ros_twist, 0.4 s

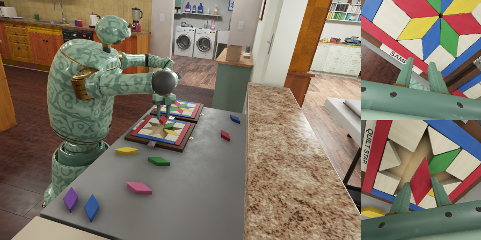R 448 -57 85, 0 -10 -99, 91 41 -4, 40. L 457 238 85, -1 -1 -100, 19 -98 1, 29. Base. Camera 435 -1143 592, 9 90 -43, 99 -6 8

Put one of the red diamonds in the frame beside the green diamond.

right_twist: {linear: {x: -0.008, y: 0.080, z: -0.055}, angular: {x: 0.00, y: 0.01, z: 0.06}}
right_gripper: {position: 0.000}
left_twist: {linear: {x: 0.000, y: 0.000, z: 0.000}, angular: {x: 0.00, y: 0.00, z: 0.00}}
left_gripper: {position: 0.029}
cmd_vel: {linear: {x: 0.000, y: 0.000}, angular: {z: 0.000}}
